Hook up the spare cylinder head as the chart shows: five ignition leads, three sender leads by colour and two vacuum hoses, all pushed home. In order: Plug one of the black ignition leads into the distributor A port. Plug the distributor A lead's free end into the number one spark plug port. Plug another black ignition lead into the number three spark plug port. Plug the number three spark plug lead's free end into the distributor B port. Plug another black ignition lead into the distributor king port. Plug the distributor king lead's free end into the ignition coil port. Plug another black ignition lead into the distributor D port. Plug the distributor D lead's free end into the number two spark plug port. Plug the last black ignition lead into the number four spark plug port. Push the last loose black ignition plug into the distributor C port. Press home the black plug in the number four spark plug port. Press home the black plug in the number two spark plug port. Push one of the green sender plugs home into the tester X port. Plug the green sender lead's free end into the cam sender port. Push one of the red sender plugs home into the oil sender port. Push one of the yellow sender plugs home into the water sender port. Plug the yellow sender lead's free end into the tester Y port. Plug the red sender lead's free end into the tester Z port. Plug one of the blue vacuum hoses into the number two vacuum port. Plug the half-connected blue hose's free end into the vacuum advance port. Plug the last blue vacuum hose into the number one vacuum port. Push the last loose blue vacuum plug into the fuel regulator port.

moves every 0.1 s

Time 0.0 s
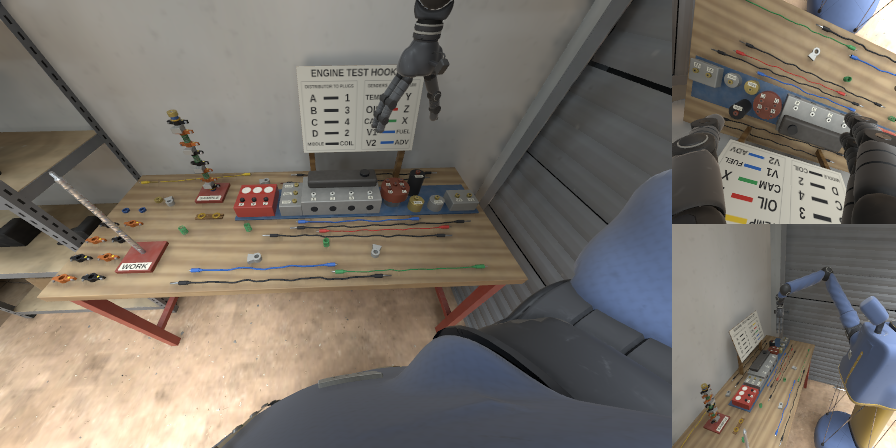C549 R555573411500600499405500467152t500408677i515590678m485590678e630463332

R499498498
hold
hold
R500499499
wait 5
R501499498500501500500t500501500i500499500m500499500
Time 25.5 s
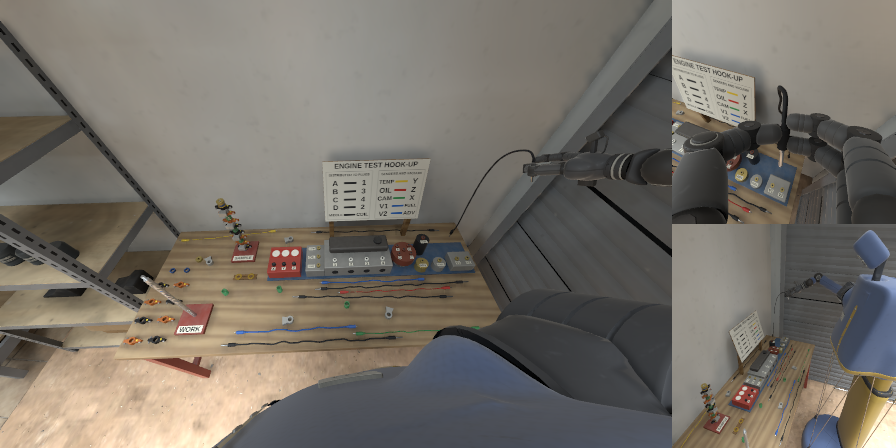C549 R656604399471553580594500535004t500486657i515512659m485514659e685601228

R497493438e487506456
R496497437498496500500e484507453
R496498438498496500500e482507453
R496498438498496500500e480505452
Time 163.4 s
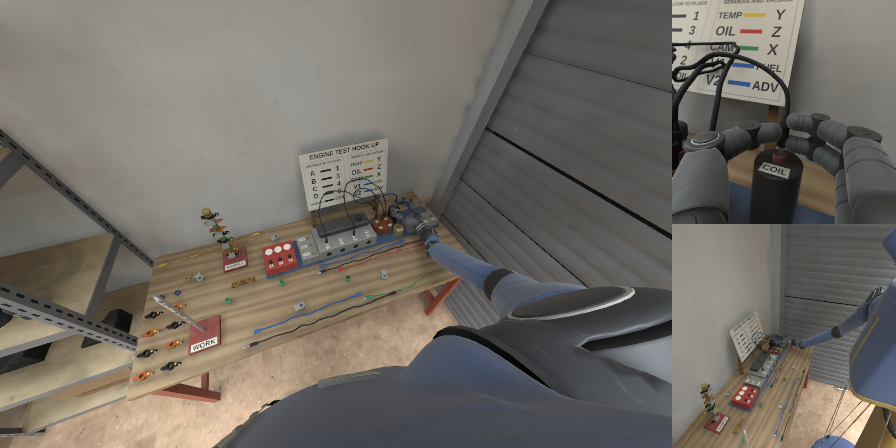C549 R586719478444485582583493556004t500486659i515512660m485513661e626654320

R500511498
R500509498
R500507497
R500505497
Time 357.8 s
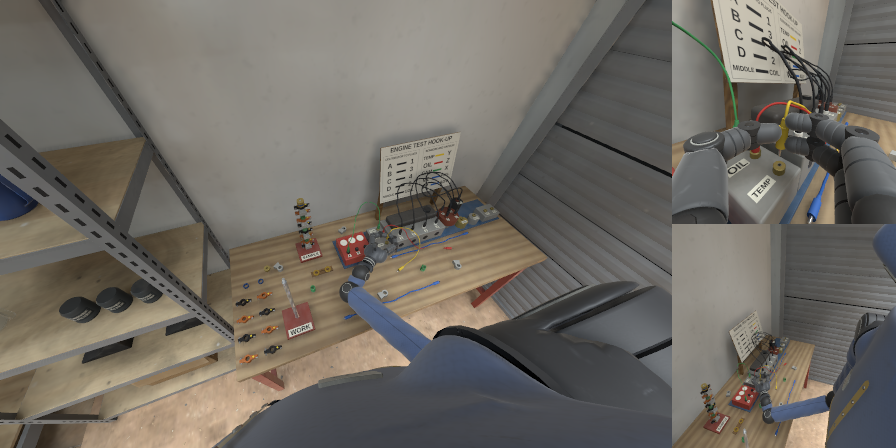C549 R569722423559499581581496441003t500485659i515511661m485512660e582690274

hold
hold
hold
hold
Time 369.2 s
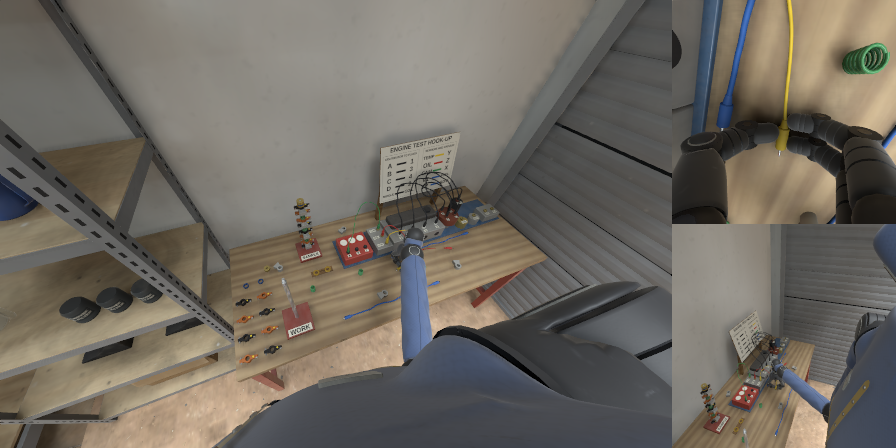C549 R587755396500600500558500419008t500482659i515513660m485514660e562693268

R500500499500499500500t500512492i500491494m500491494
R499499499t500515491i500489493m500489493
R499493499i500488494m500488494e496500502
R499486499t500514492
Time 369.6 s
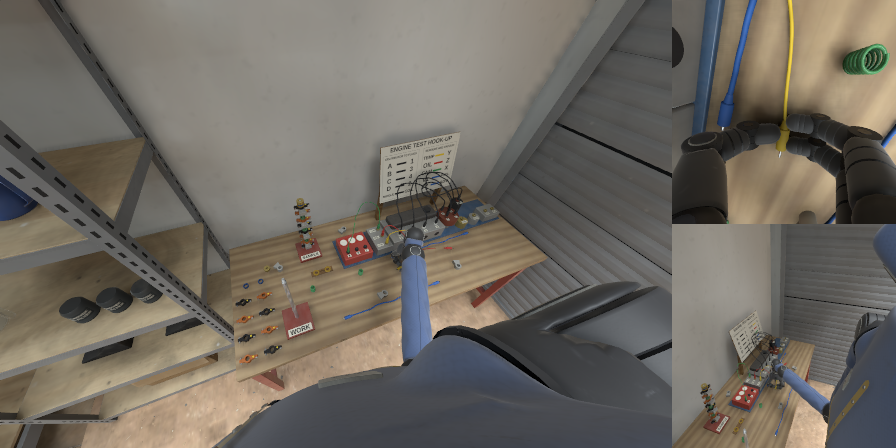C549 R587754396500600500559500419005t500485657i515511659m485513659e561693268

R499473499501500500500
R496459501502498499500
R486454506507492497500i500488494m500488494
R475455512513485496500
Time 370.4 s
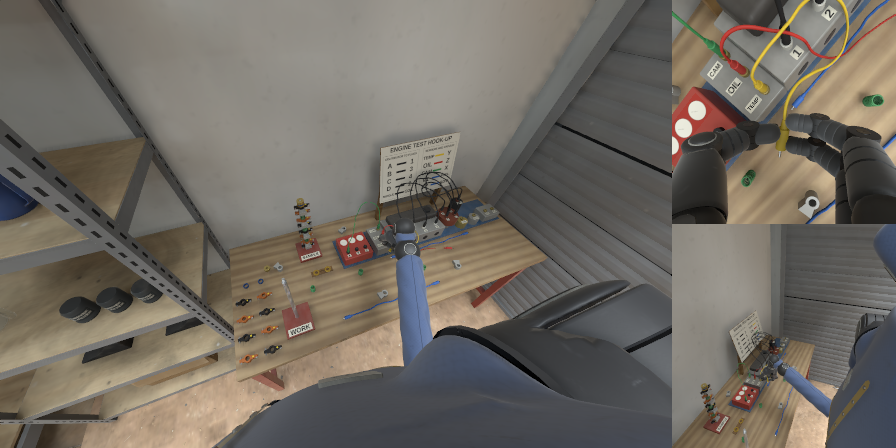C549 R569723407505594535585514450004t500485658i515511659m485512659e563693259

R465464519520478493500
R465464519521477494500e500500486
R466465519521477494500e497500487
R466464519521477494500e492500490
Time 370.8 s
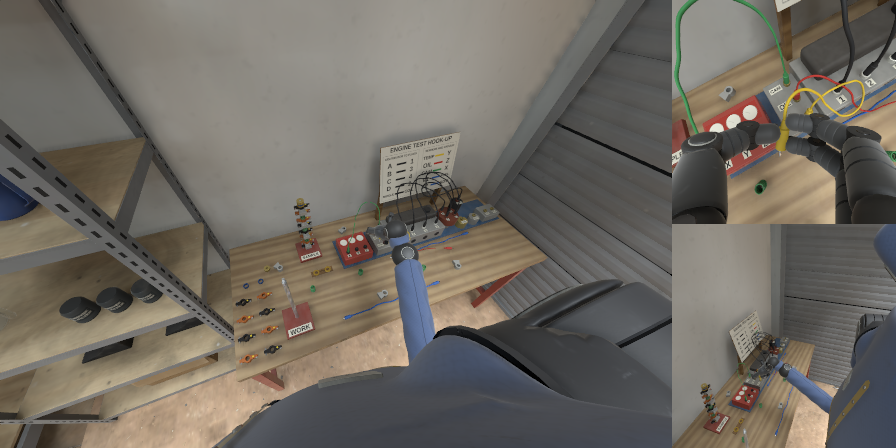C549 R557710415500582557597514479004t500485658i515511659m485512659e568693253

R465465519520476494500e496500495
R467467517519476495500e505499501
R470471514517475496500e506499508
R473475511514473496500e511499517
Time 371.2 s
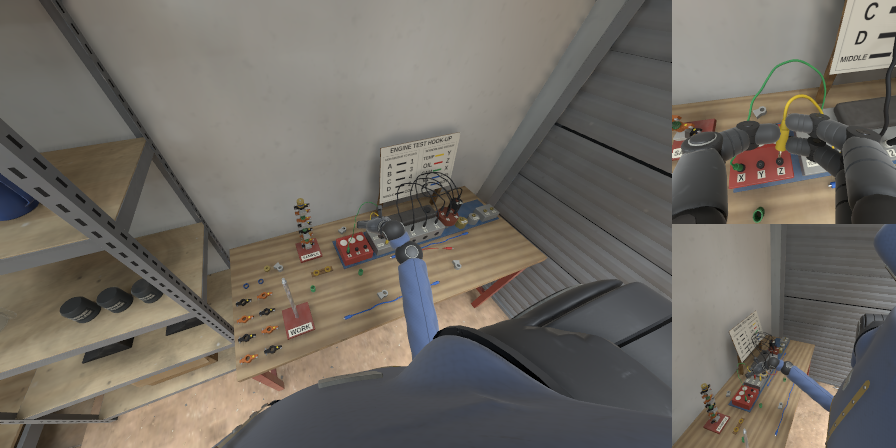C549 R543696423484566574599506516004t500485658i515511659m485512659e571693253

R477483506509472496500e523497527
R483490501505472497500e536493536
R488496496500471498500e548488544
R492501490496470498500e557482553
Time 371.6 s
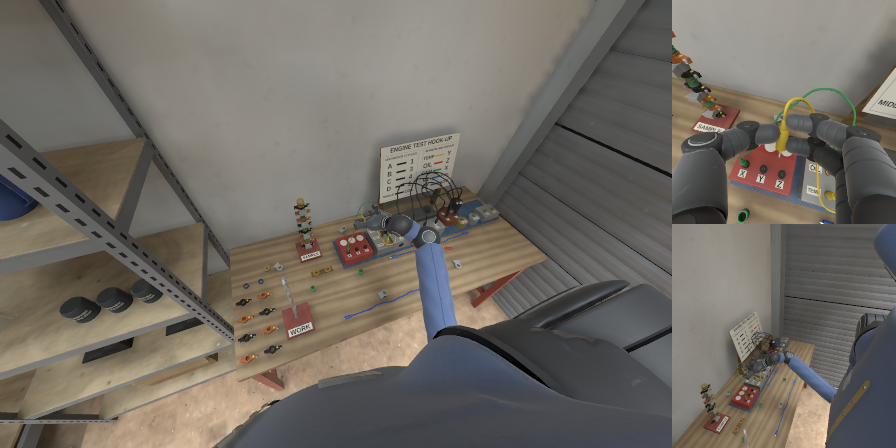C549 R534692423457561566582497557004t500484658i515511659m485512659e583691265

R498509487497470500500e563478542
R503519485501472505500e562479518
R506525484507476512500e540488495
R509528484512481519500e512499481
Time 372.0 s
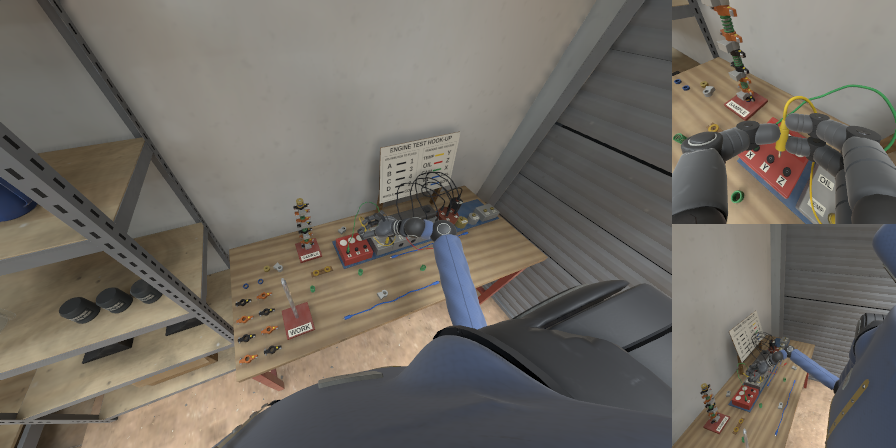C549 R534700416430553548557500582004t500484658i515511659m485512659e603684272

R509529486515484524500
R509529488516486527500
R506530491514487527500e505496514
R501533493512489525500e518489530
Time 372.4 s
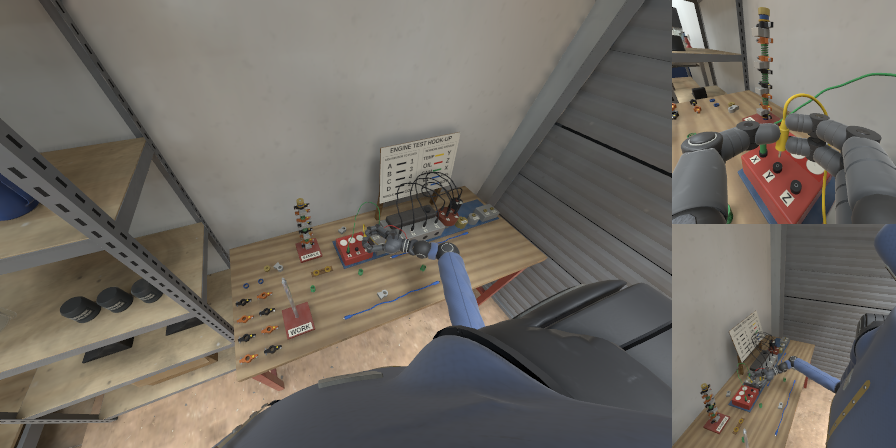C549 R536712412409513539540500592004t500484658i515511659m485512659e603685270

R493532499510492518500e523485535
R481527505507496508500e510490530
R477518507504499500500
R480511504
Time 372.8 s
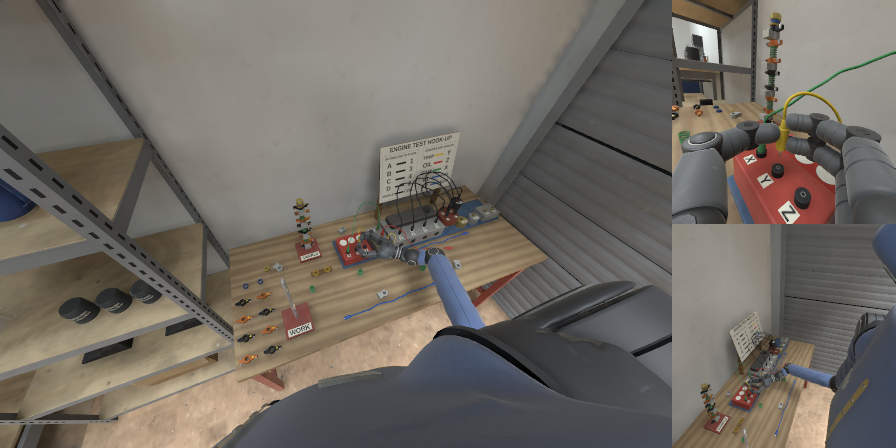C549 R529722413406500535535495594004t500484658i515511659m485512659e607681280

R489505501
R495501500
hold
hold
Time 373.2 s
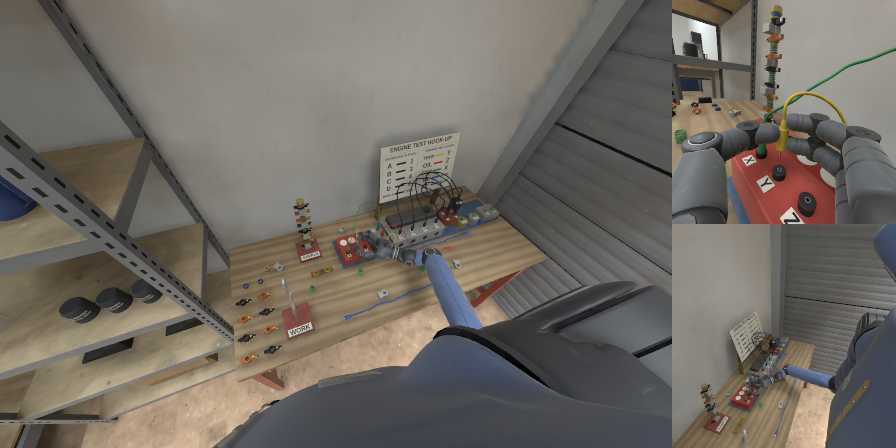C549 R527723414406500535535495594004t500484658i515511659m485512659e605681282

hold
R502504499501500499500
R504509498502500498500
R503508498
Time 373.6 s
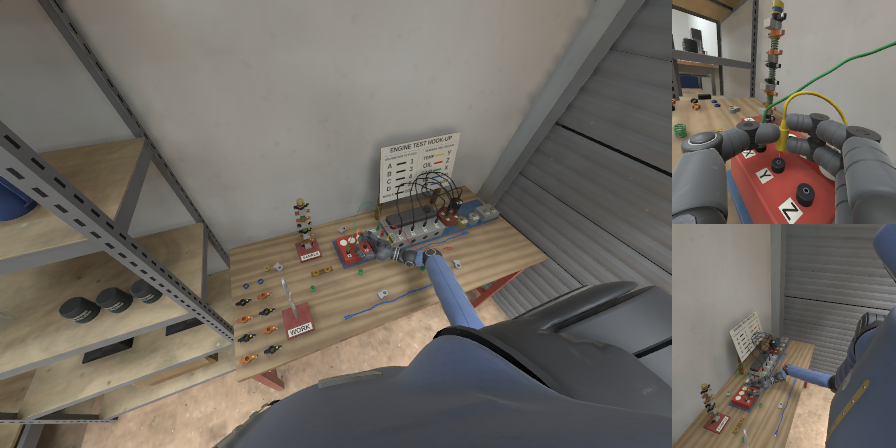C549 R528726414406501535535493593004t500484658i515511659m485512659e606681282

R500504499
R498502500
R497503500
R498504499
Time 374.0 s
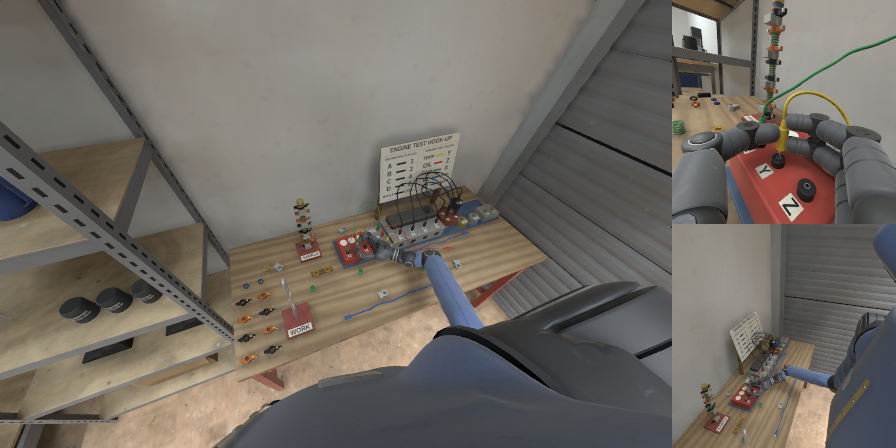C549 R528728414406501535535493593004t500484658i515511659m485512659e606681283

R499503499
R500501499
R500500498
hold
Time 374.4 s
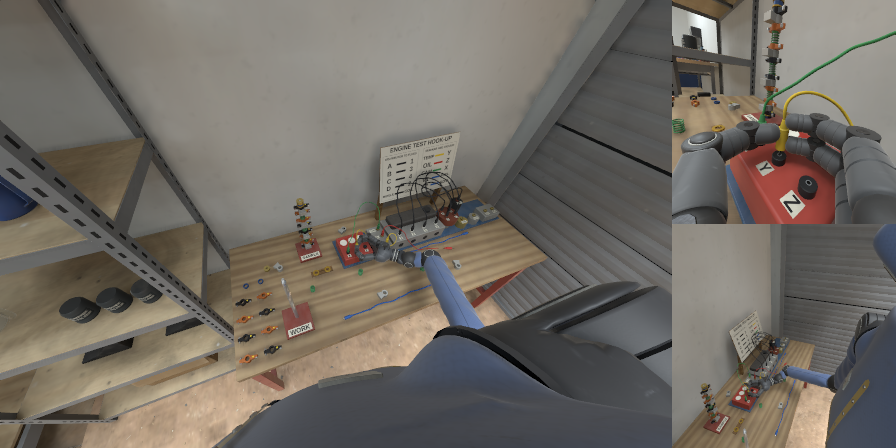C549 R528729414406501535535493593004t500484658i515511659m485512659e606681284

hold
R500499499
hold
hold
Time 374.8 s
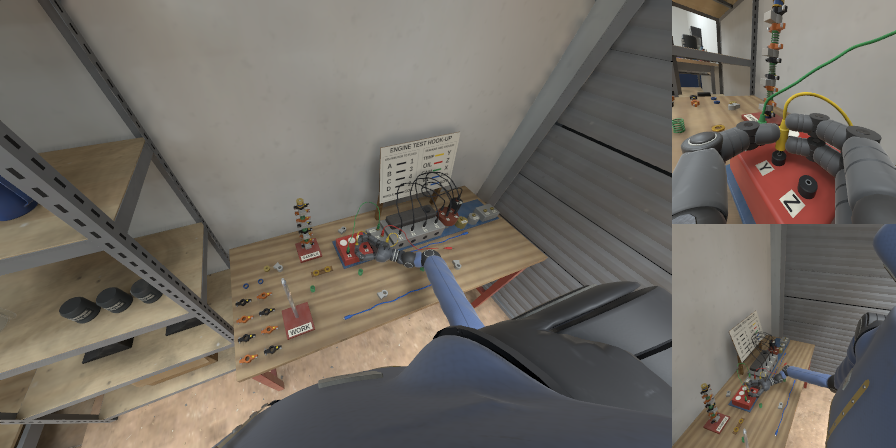C549 R528729414406501535535493593004t500484658i515511659m485512659e606681284

R500502499
R500506499
R500507499t500515491i500488494m500487494
R500506499
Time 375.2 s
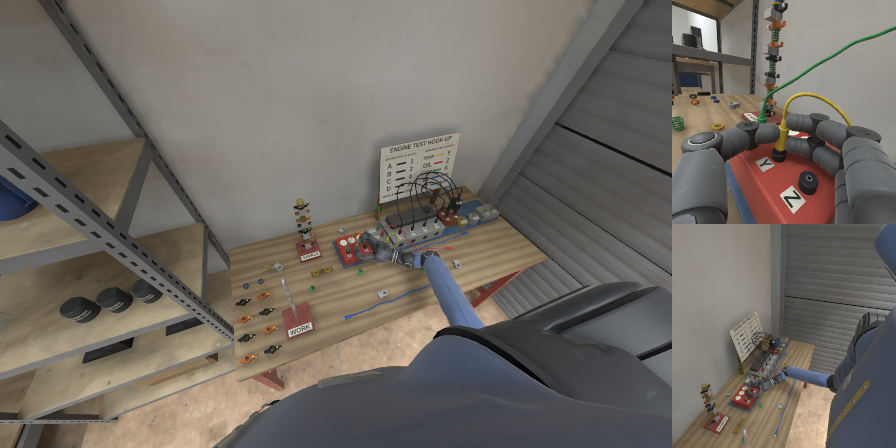C549 R528731415406501535535493593004t500484658i515511659m485512659e606681285

R500507498
R500508498
R500507499
R500504499
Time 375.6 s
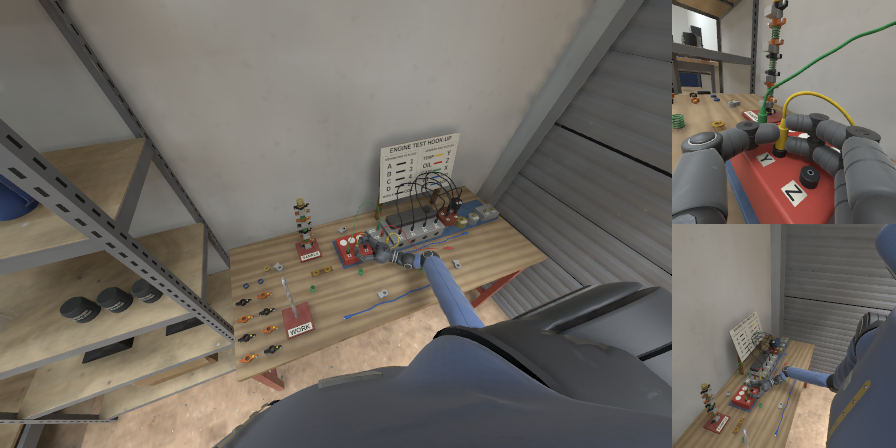C549 R528732415406501535535493593004t500484658i515510659m485512660e606680286

R499501499
R499499499
R499499499
hold
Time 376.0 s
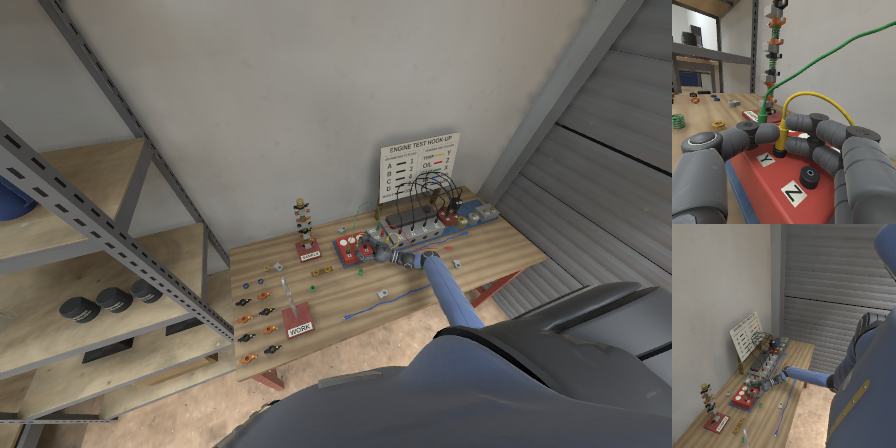C549 R528732414406502535535493593004t500484658i515510659m485512660e606680285

hold
Rt500514492i500490495m500489494
Rt500506496i500498498m500497497
Rt500496500i500508501m500506500
Rt500493500i500511501m500510500
Rt500492501i500511502m500510501
Ri500507501m500507501
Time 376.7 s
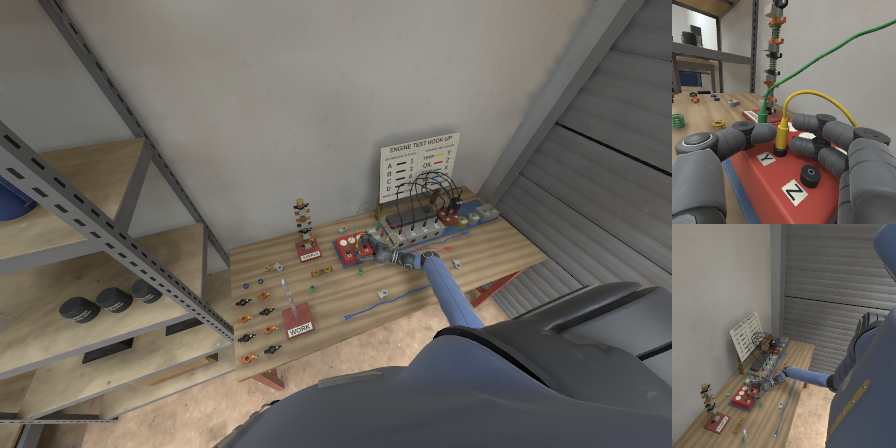C549 R528732414406502535535493593019t500478658i515520660m485520660e606680285

Rt500498500i500502500m500502500
hold
Rt500501500
R500498499
R504497497
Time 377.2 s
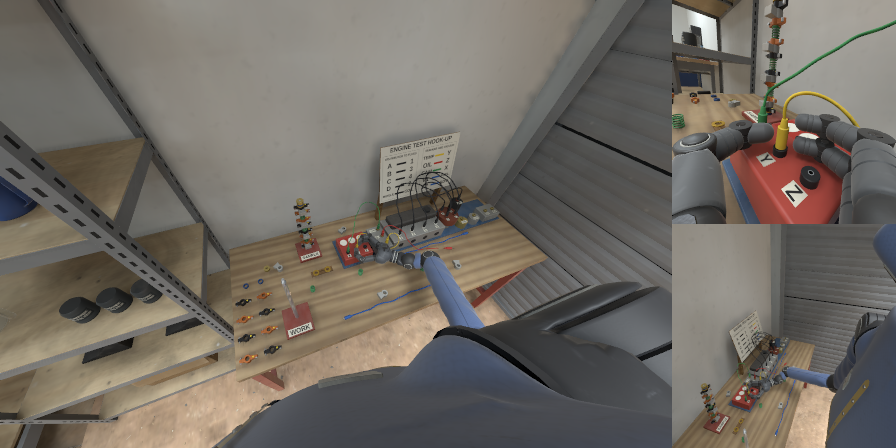C549 R528732414406501535535493593023t500477658i515522660m485522660e606680285

R511496495
R519490490
R527482485
R533475480
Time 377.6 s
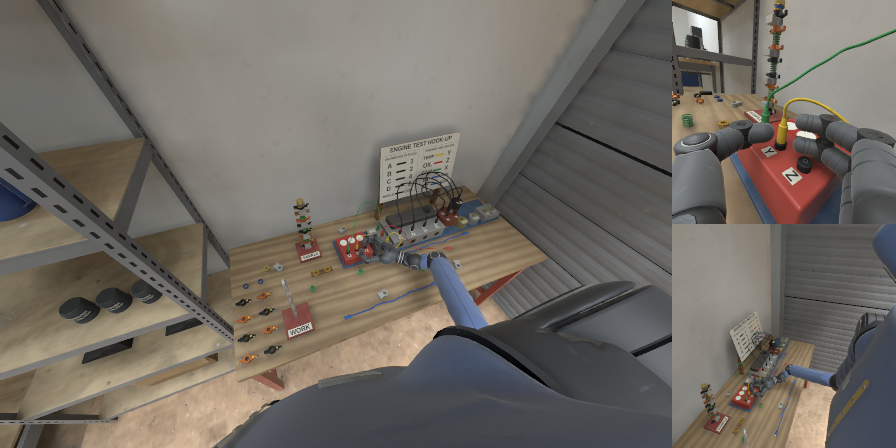C549 R536728411406502535535493593022t500477659i515522660m485522660e611680280

R537472476
R540472473
R544473470e540483470
R548478473497499497500e547476476
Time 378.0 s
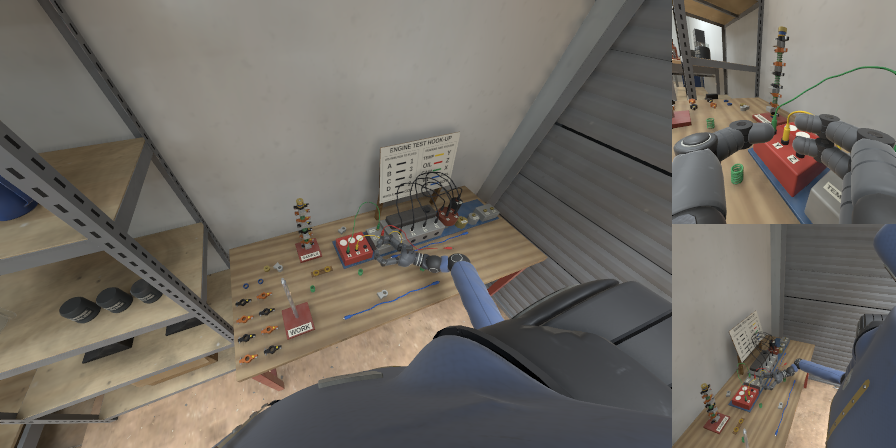C549 R553717400407502536535493593022t500477659i515522660m485522660e623676266

R554485481491498491500
R558492493488496484500
R561497501489495477500
R563501506491494472500
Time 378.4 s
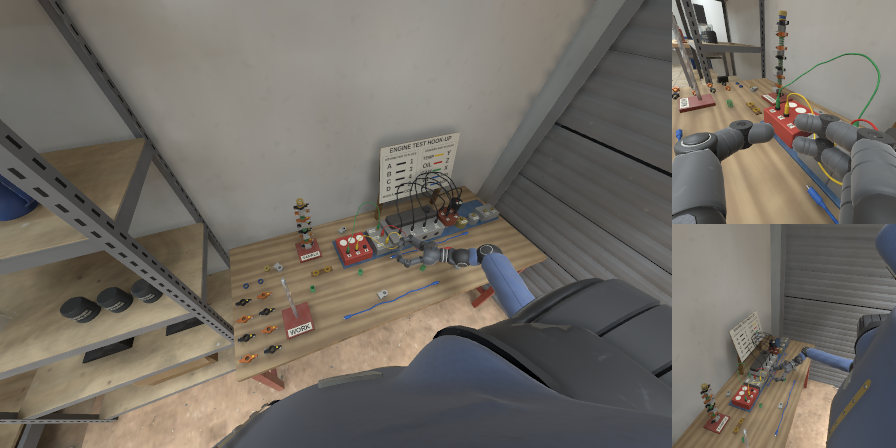C549 R573714396408522531531499595022t500477659i515522660m485522660e644662266

R563503508492493470500
R561504509492493470500
R560505511493494470500
R558508514493494470500
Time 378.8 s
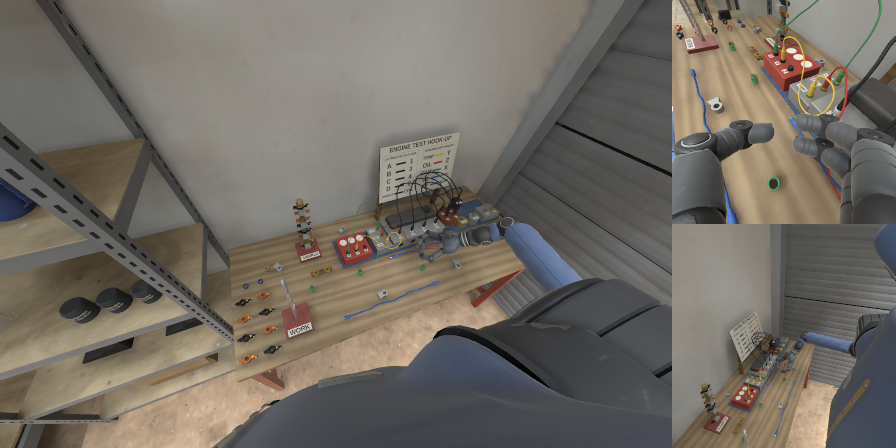C549 R603718400426565517521499598022t500477659i515522660m485522660e663640279

R557511518494494469500
R554512521495494470500
R550514521496494472500
R547514522497495474500e493483544
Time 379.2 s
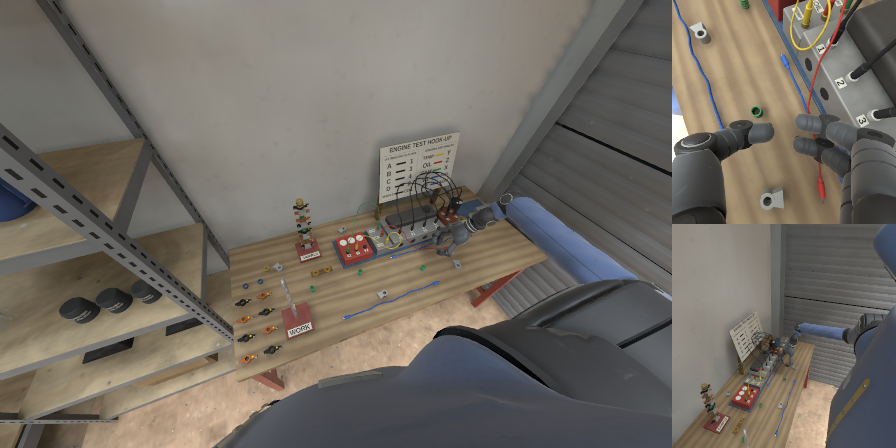C549 R627725408457590506513500599022t500477659i515522660m485522660e668623297

R545515523498495474500e487491543
R543516524498495475500e482496541
R544519527499494477500
R544521528500494480500
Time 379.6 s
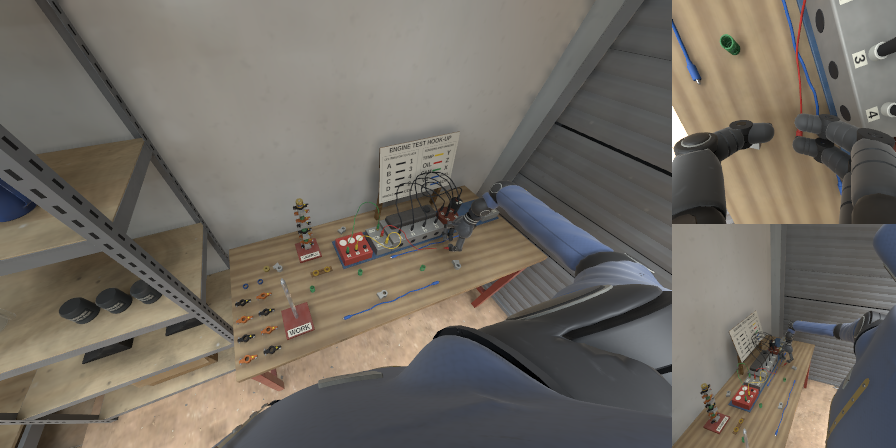C549 R647733418488599500505500600022t500477659i515522660m485522660e663620313

R535518522500495486500
R522512513
R510506506501499497500
hold
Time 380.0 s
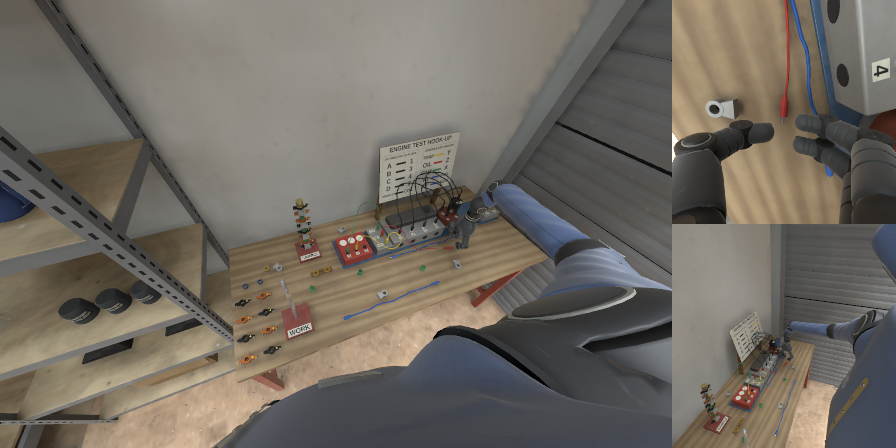C549 R659739425499600500500500600022t500477659i515522660m485522660e657621321

hold
hold
hold
hold
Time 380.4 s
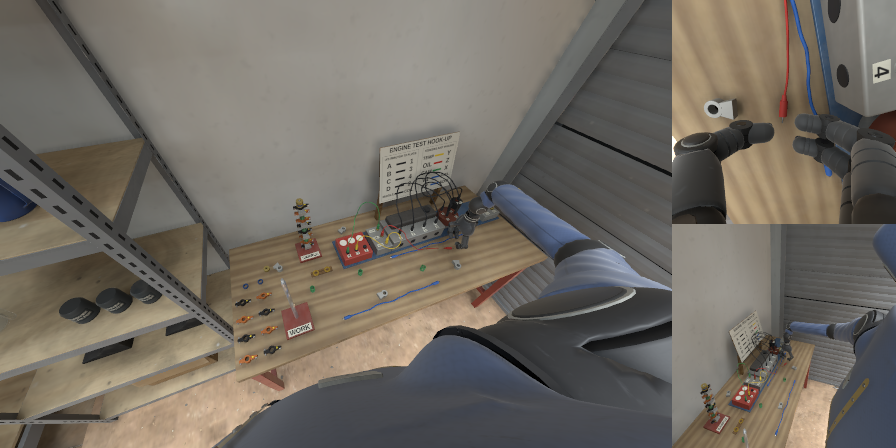C549 R659739425500600500500500600022t500477659i515522660m485522660e657621321

hold
R499499498
hold
hold
hold
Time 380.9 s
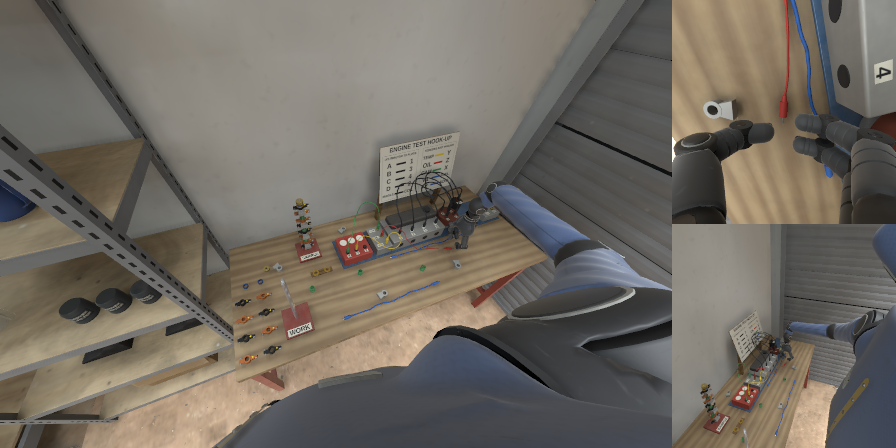C549 R659740425500600500500500600022t500477659i515522660m485522660e657621320

R495507498
R491517497500501500500
R489526497
R491527497
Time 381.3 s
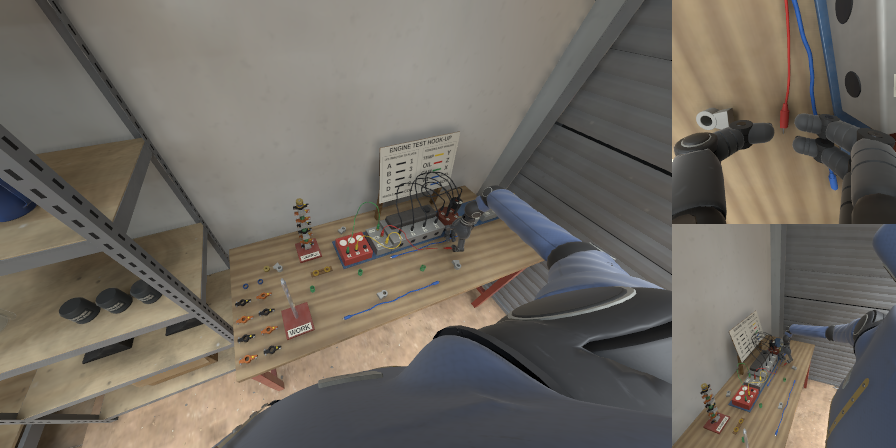C549 R656747425500600500501500600022t500477659i515522660m485522660e654625321

R493524497
R497517498501501499500
R499510499
R499505498
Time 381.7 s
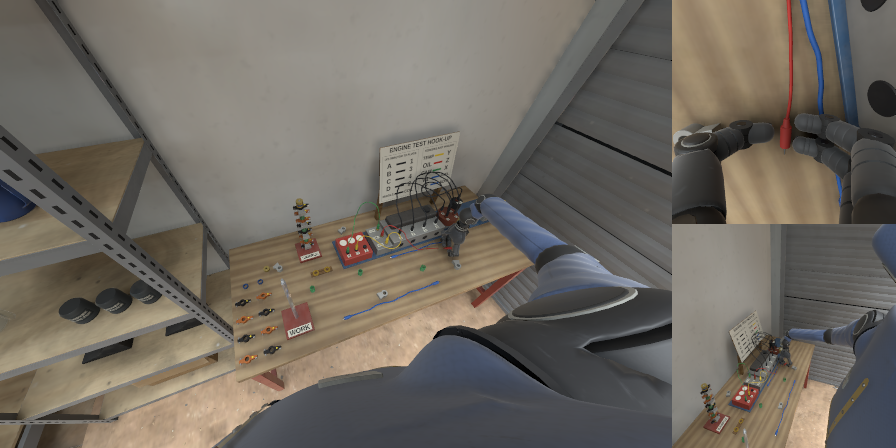C549 R654756424500600500501500600022t500477659i515522660m485522660e650629322

R500500499500500500500
hold
hold
Rt500503500i500496500m500496500
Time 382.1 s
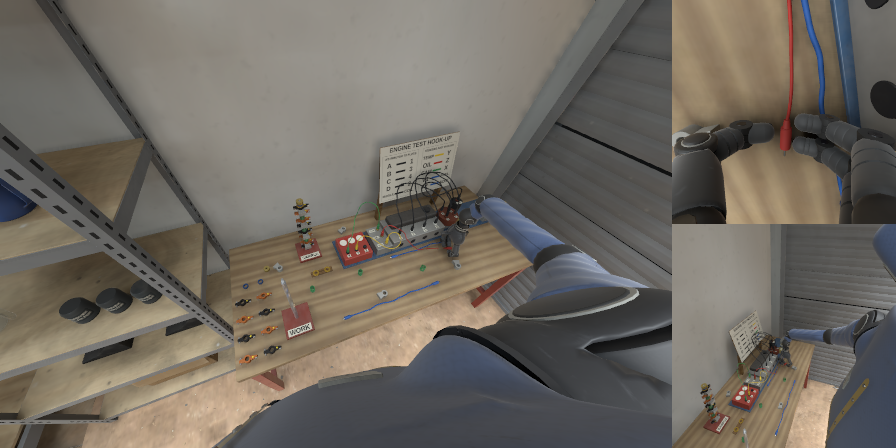C549 R655756424500600500501500600022t500477658i515521660m485522660e650629323

Rt500504500
Ri500496500m500496500
Rt500503500i500496500m500496500
Rt500503501i500496501m500496501
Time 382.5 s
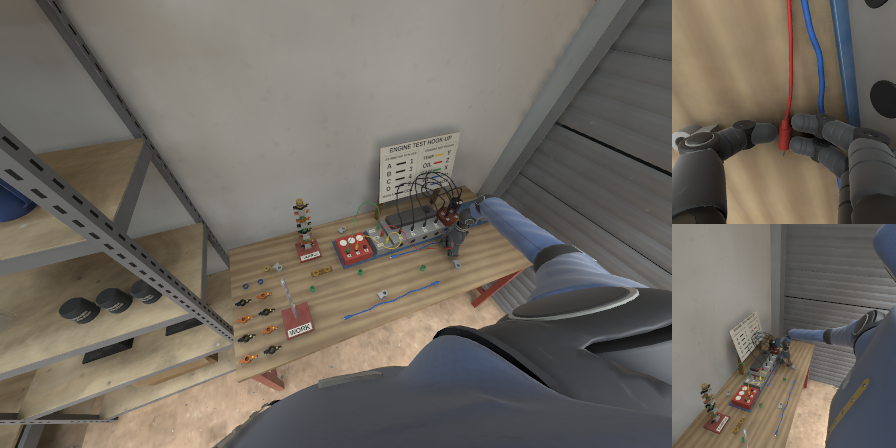C549 R655756425500600500501500600014t500481658i515517659m485518660e650629323

Ri500496501m500496501
Rt500503500i500496500m500496500
Rt500499500i500495500m500499500
Ri500495500
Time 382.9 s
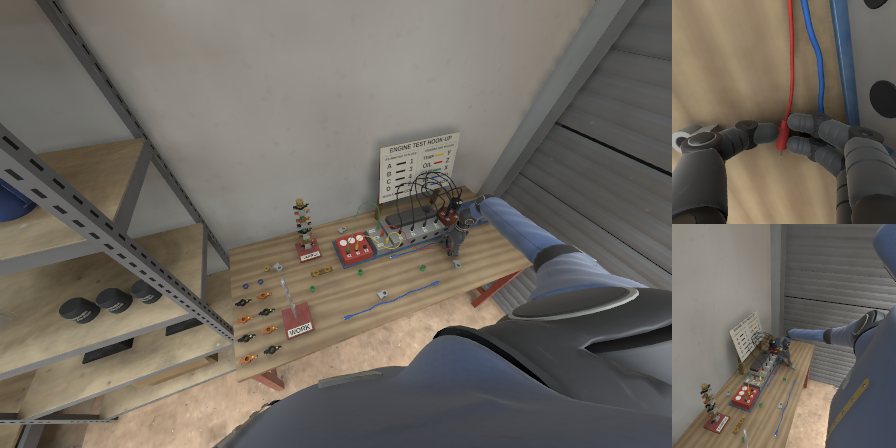C549 R655756425500600500501500600009t500483659i515513660m485515660e650629323

Rt500503499i500498499m500497499
Rt500509495i500494496m500492496
Rt500515492i500490494m500488494
R499498498t500516491i500488493m500487493
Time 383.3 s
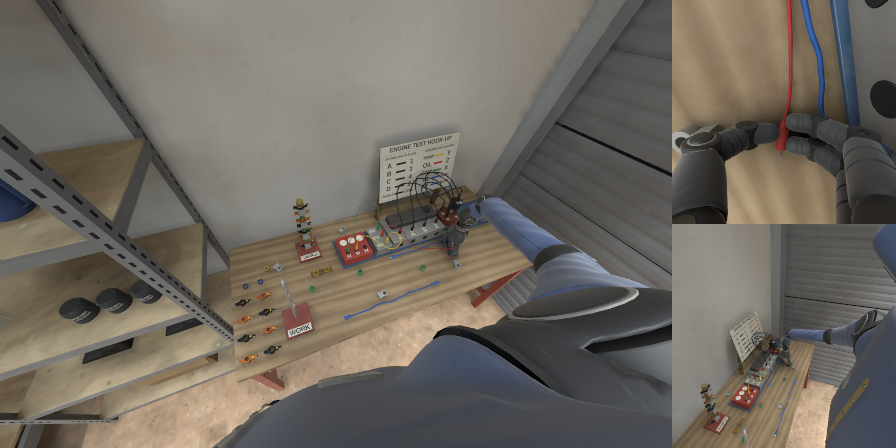C549 R655756425500600500501500600006t500484658i515511659m485513659e650629323

hold
Rm500487494
hold
Rt500515491
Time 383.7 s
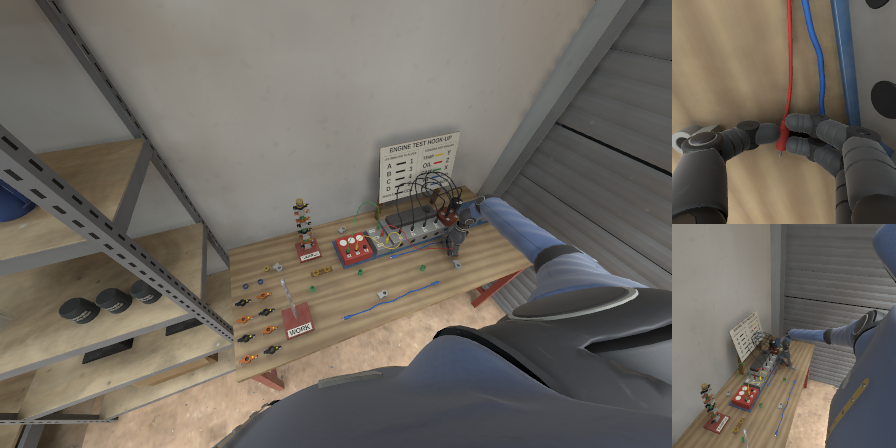C549 R654756424500600500501500600005t500485658i515511659m485513659e650629322

R500496499
R500492499
R499484498
R499470498500500501500
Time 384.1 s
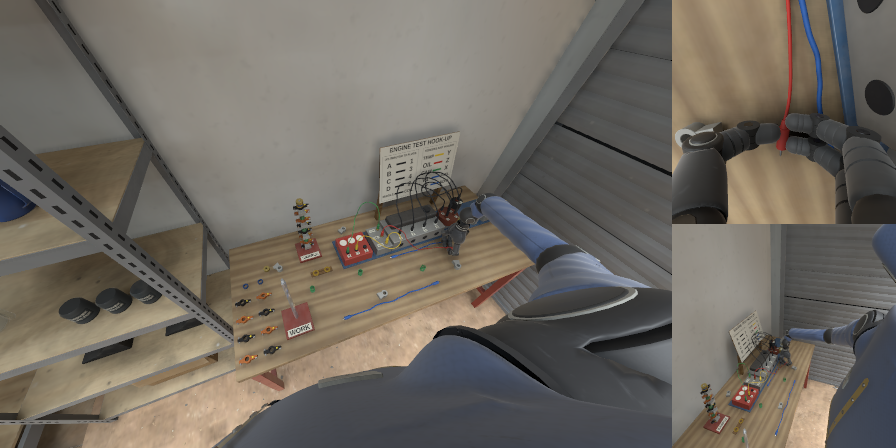C549 R655753424500600500502500600004t500485658i515511659m485513660e652628321

R500457497501501503500
R503448495502503510500
R504445492503505519500e527471488
R506445490503507525500e527468486
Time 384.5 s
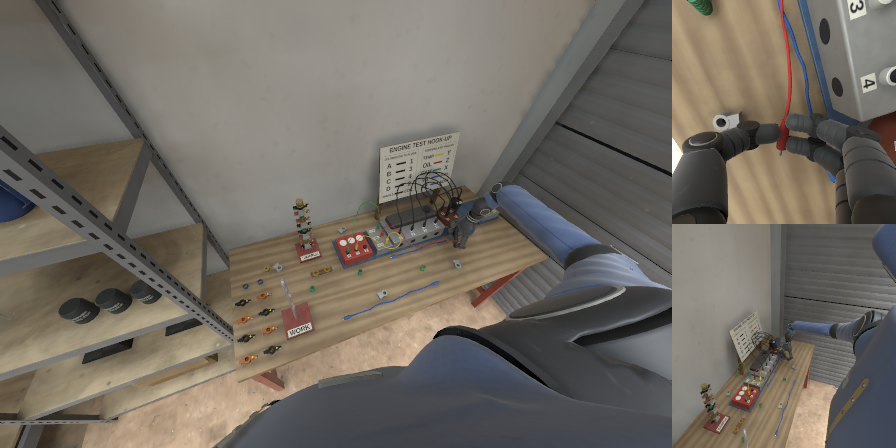C549 R655734423487599503506497600004t500485658i515511659m485513660e662618315

R506445489504508528500e527465486
R505445488504508530500e526462486
R503446489505508529500e525461487
R499452490504507526500e518468487
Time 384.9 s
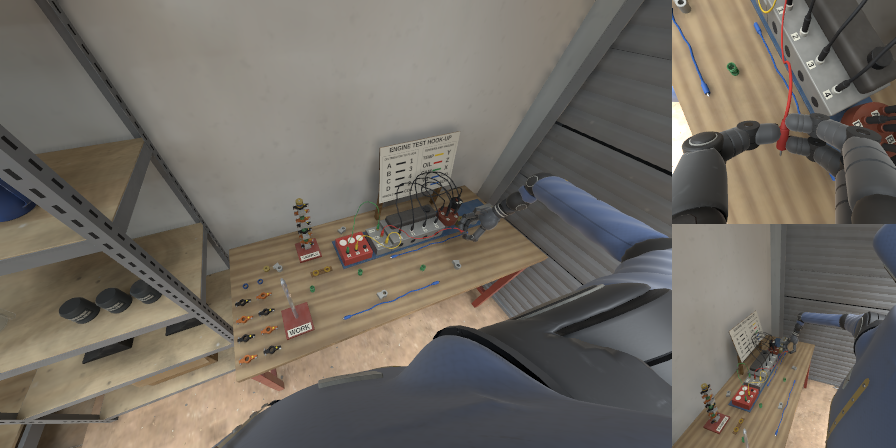C549 R655712420452587513519496598004t500485658i515511659m485513660e675601307

R495458490504506523500e513480487
R490463491504506521500e509494486
R484468492504505519500e504506483
R478472492504504517500e501515482
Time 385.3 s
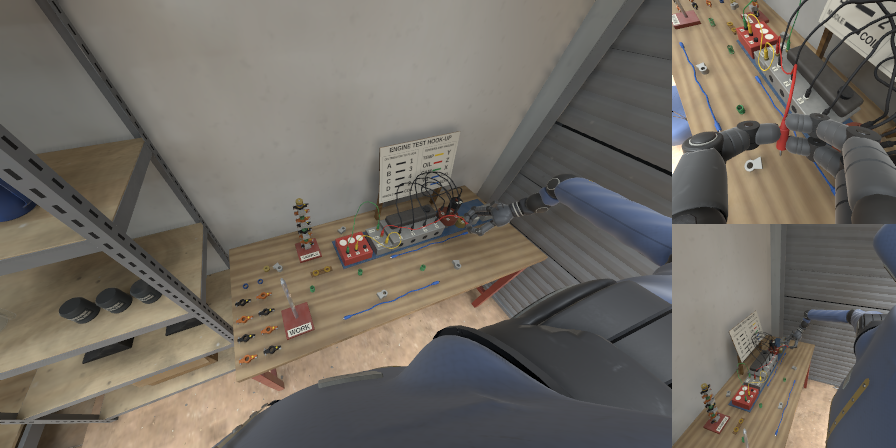C549 R651696418431570521528498596004t500485658i515511659m485513660e681595298

R474473493504504515500e500521480
R464474494504504514500
R452474495504503514500
R443476496504503513500
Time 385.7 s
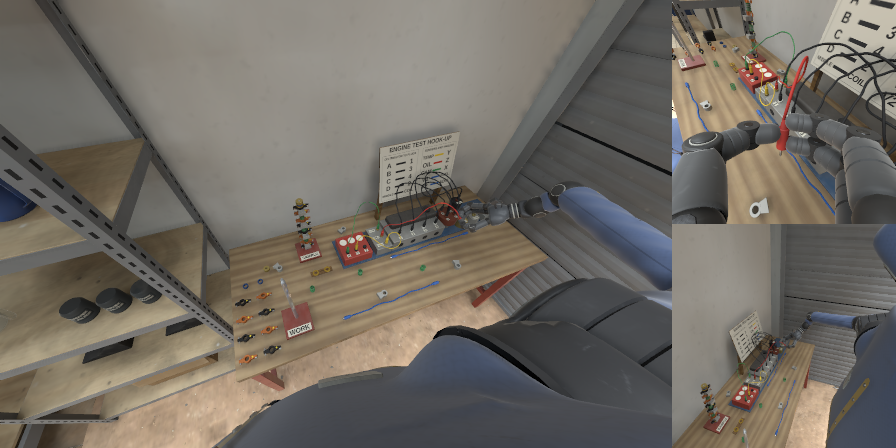C549 R639687416422556528533498594004t500485658i515511659m485513660e681606286

R441478498505503512500
R440480498505503512500
R441480498505503511500
R441480498504502511500
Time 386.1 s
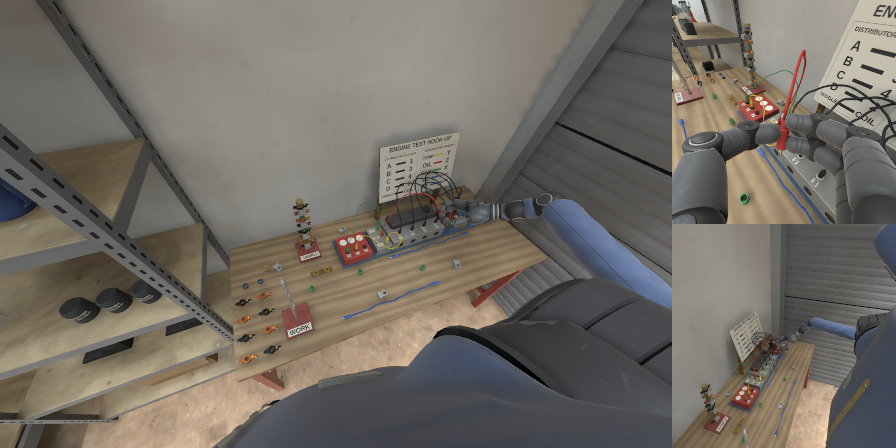C549 R612676417415540535538498593004t500485658i515511659m485513660e674624276

R441480498504502511500
R440480498505503511500e473541488
R441480498505503510500
R442480498504503510500
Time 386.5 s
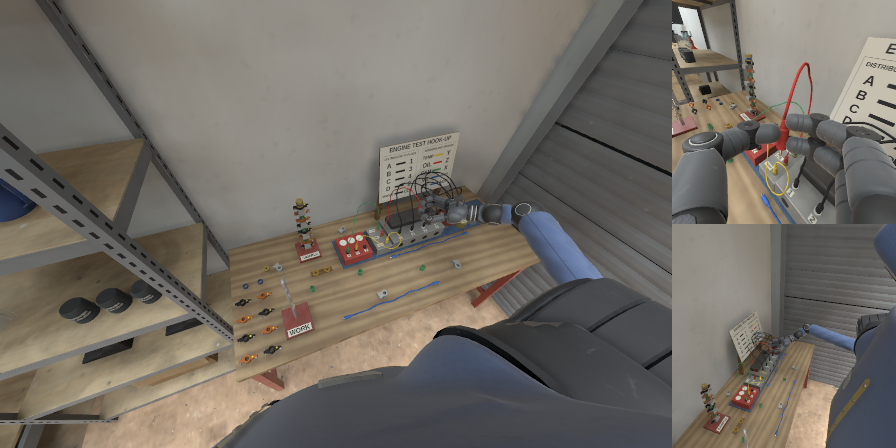C549 R587668417412526540541498591004t500485658i515511659m485513660e663641271

R441480499504503511500
R441481498505503511500
R440481498505503510500
R447495496504505509500
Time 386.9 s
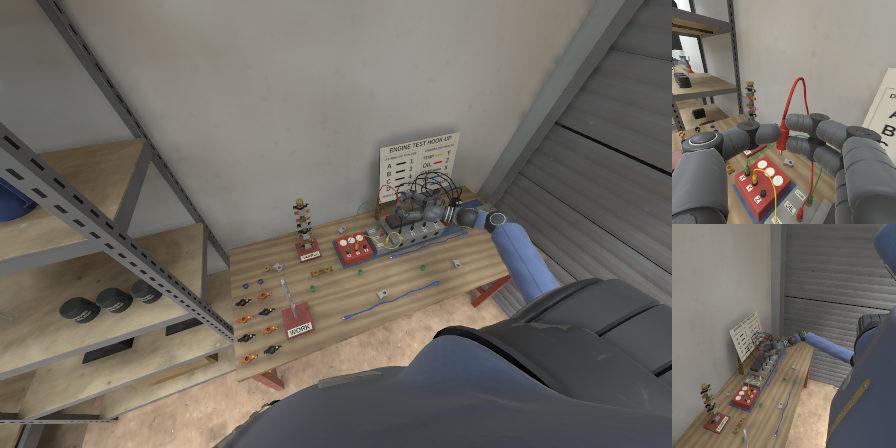C549 R563660417411510545545499589004t500485658i515511659m485513660e647658268

R459514495503507507500
R473539492502508505500
R485555490502509503500
R492564489501511501500
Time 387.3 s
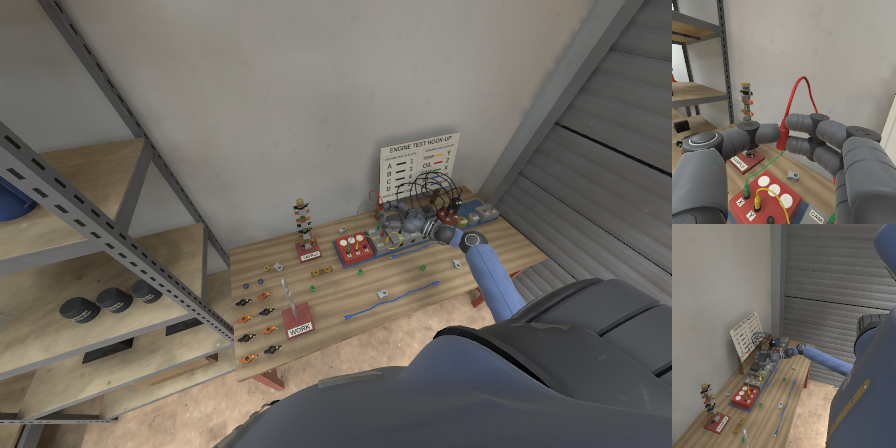C549 R550674415416502554554500584004t500485658i515511659m485513660e632671258

R493565489501512501500
R493566489501511500500
R492565490501510500500
R491561495500509500500
